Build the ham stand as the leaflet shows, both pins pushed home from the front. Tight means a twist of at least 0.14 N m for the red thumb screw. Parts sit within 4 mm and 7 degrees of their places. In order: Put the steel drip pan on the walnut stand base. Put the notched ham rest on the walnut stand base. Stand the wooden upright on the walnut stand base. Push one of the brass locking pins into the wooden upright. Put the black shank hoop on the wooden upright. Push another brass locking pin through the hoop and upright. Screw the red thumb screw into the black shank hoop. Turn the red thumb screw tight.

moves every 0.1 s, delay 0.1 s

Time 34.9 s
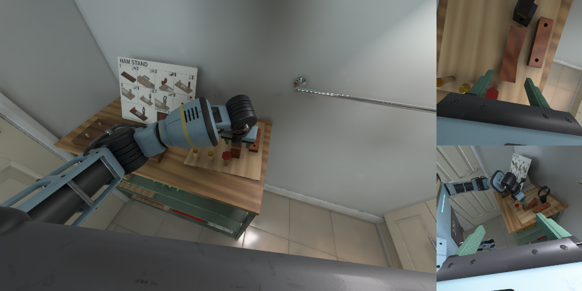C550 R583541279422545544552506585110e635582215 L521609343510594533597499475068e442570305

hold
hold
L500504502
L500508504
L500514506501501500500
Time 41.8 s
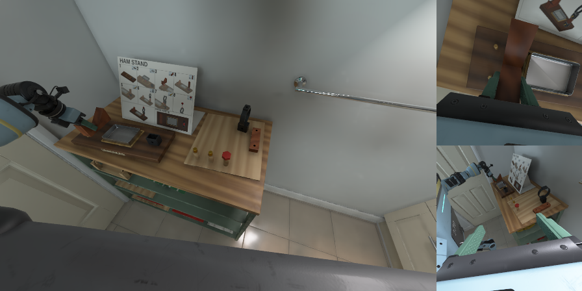C550 R583541279422545544552506585110e635582215 L360610370510593535597498476040e371558275

L480506505
L486508504
L492509502
L497510501
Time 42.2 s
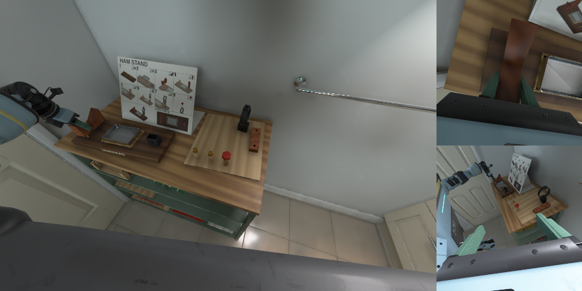C550 R583541279422545544552506585110e635582215 L352613372510593535597498476040e377558282

L500511500
L500510500499500500500
L500508500
L501505500
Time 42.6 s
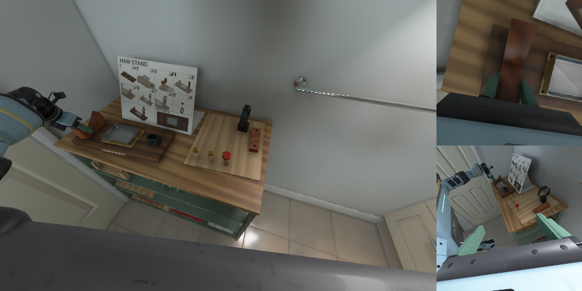C550 R583541279422545544552506585110e635582215 L351618373510593534597498476040e380559285

L500503500
hold
hold
L500501500499500500520
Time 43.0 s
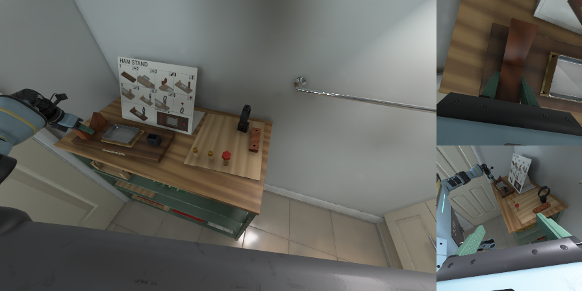C550 R583541279422544544552506585110e635582215 L351619373510593535597499476040e380559285

hold
hold
hold
hold
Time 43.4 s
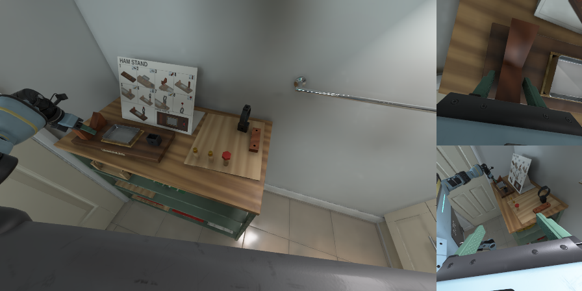C550 R583541279422545544552507585110e635582215 L351619373510593534597498476060e380559286

hold
L500496498
L499490496
L498482493
L501476491501501501500
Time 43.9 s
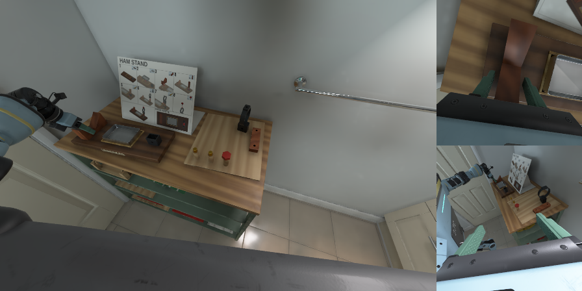C550 R583541279422545544552507585110e635582215 L351617372510594534597498476060e378559283

L508475490501504502500
L518477491501509502508
L532483494503515504500
L543491495504519506500
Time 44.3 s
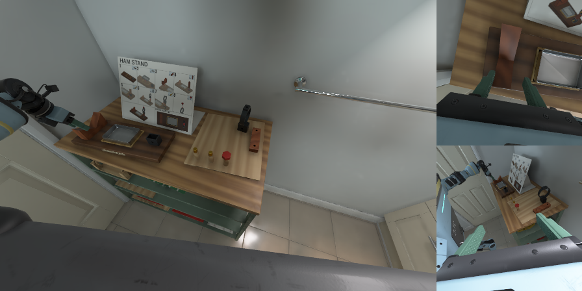C550 R583541279422544544552506585110e635582215 L354606368510593535595502469060e370556274

L550497496504521507500
L553499498504523508500
L554499499505524508500
L555499499505524508500
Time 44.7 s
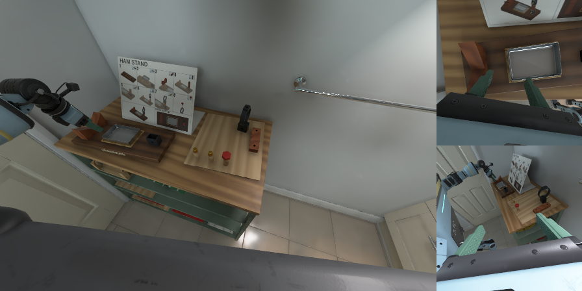C550 R583541279422544544552507585110e635582215 L378604366510592538577517438068e366557268

L555500498505523509500e503501505
L555500498505523509500e505501508
L554499498505523509500e507503510
L554500498505523510500
